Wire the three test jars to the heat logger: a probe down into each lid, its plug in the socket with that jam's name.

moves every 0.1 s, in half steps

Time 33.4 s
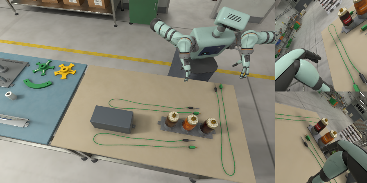C557 R581683406500600500514500401081t513490603i518589604m503590605e537648492 L666675407500600500486500599081t513510603i518411604m503410605e736638447

R501496503 L502498504
R502490504e501492498 L502490504e500492504
R501478506e504474505 L501476506e496468518
R502464508497500501500e503456507 L500462507497500501500e495448527
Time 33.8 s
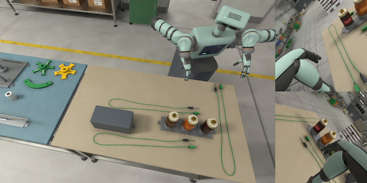C557 R581681406501600500514500401081t513490603i518589604m503590605e538645493 L666673407500600500486500599081t513510603i518411604m503410605e735634450

R501452510e501446503 L501452510e494440529
R500444507e499444497 L502444508e492438528
R501448503e497450493 L502450504e492446521
R503454499e495456492 L503456499e492452516
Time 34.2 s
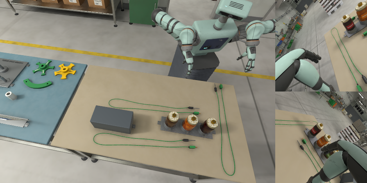C557 R581668408500600499514499401081t513490603i518589604m503590605e538633494 L666660409500600499486501599081t513510603i518411604m503410605e734620457

R501458498e493460493 L502460497e493456515
R502460501e493462493 L503460499e493458512
R502462504e493462493 L502460504e494458510
R502460504e493462493 L502460504e494458510
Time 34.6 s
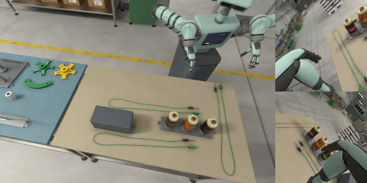C557 R581659407500600499514499401081t513490603i518589604m503590605e537624493 L666652408500600499486501599081t513510603i518411604m503410605e733610460

R502456501e495462492 L502458501e493456512
R502460501e498462492 L503460499e492460509
R501464498500500500500e499460494 L503464499e493462507
R503470499e502456497 L503470499e494464506
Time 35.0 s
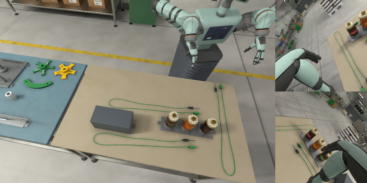C557 R581651407500600500514500401081t513490603i518589604m503590605e537615492 L666643408500600499486501599081t513510603i518411604m503410605e731600463

R502482501e504462498 L503484499502500501500e496474502
R502492501500500500500e504480498 L503494499e496490500
hold
hold
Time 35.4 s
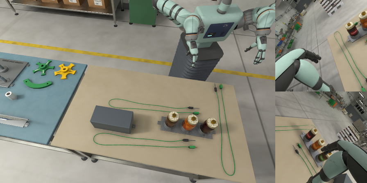C557 R581651406500600500514500401081t513490603i518589604m503590605e537609492 L666643407500600500486500599081t513510603i518411604m503410605e731597463

hold
hold
B500499499
B502495497
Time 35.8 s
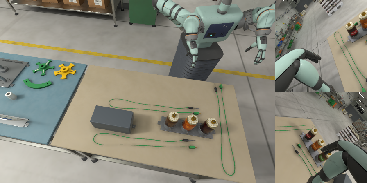C557 R580650407500600500514500401081t513490603i518589604m503590605e537610492 L666643407500600500486500599081t513510603i518411604m503410605e730597463

B505489494
B507482489
B509475485
L491498499 B512469482
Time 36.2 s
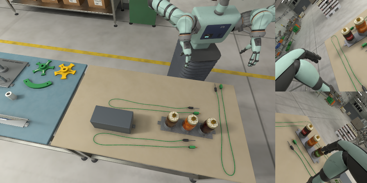C557 R568650405500600500510500401081t513490603i518589604m503590605e529610492 L653643402500600500490500599081t513510603i518411604m503410605e721597457

B514463478
B515457475
B517452472
B519448469
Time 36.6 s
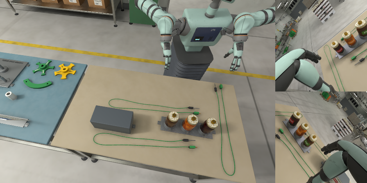C557 R540650402500600500502500400081t513490603i518589604m503590605e509610492 L625643393500600500498500600081t513510603i518411604m503410605e699597443

B520445467
B521441465
B522438463
B523436462
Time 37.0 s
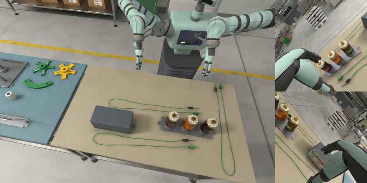C557 R501650403500600500491500400081t513490603i518589604m503590605e482610496 L584643384500600500509500600081t513510603i518411604m503410605e665597426

B523435462
B523434461
B523434461
B523434461
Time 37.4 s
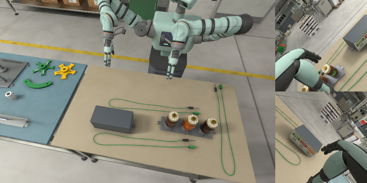C557 R464650408500600500481500402081t513490603i518589604m503590605e452610503 L545643380500600500520500598081t513510603i518411604m503410605e625597412

B523436463
B522439464
R505496503 B521442465
B520444467
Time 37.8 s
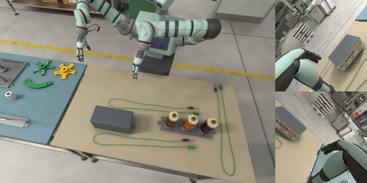C557 R422650418500600500468500405081t513490603i518589604m503590605e425610513 L498643381500600500532500595081t513510603i518411604m503410605e587597403

B518448470
B516453472
B515459475
B514464479
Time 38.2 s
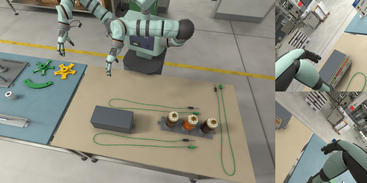C557 R394650429500600500461500408081t513490603i518589604m503590605e405609523 L468643385500600500540500592081t513510603i518411604m503410605e556597399

B511470482
B509476486
B507483490
B504490494
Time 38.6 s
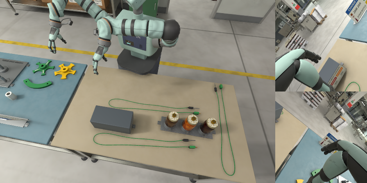C557 R382650434500600500457500410081t513490603i518589604m503590605e395609529 L453643387500600500543500590081t513510603i518411604m503410605e540597398

hold
hold
hold
hold
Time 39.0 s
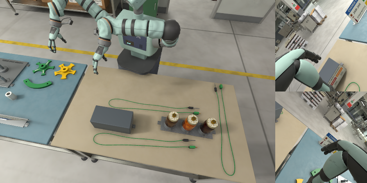C557 R383650434500600500457500410081t513490603i518589604m503590605e394609529 L454642387500600500543500590081t513510603i518411604m503410605e539597398

hold
hold
hold
hold
